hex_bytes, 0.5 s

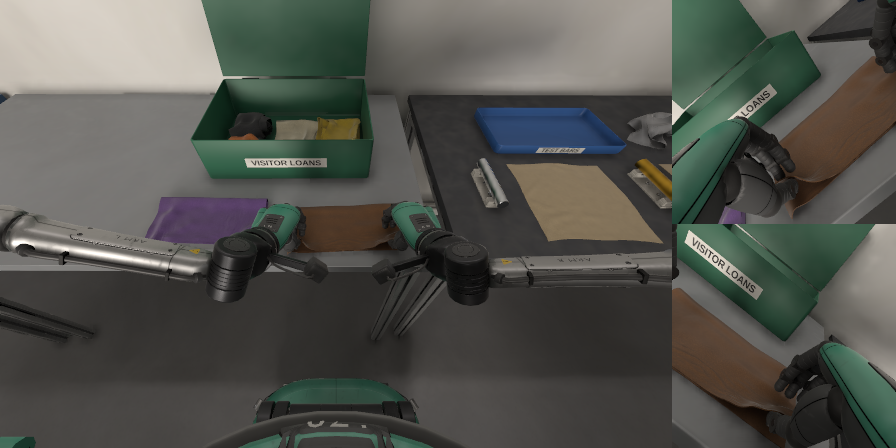R 115 444 304, -11 93 34, -15 -36 92, 22, tips 15 28 124, 21 65 125, 4 66 125, -13 66 121, -27 68 110. L -80 444 292, 9 96 27, -17 29 -94, 5, tips 15 -37 124, 21 -59 125, 4 -57 125, -13 -57 122, -28 -58 109. Base. Head 0 46. Camera 474, 0 81 59, 100 0 0

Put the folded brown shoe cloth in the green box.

8317976D89078297B1A287FF7B180480084A8027FF84D8037FF8528018018488017D57F76C472381185FD0B7FC8558098007D38018007AE8008007AE80080279D802800800800800800
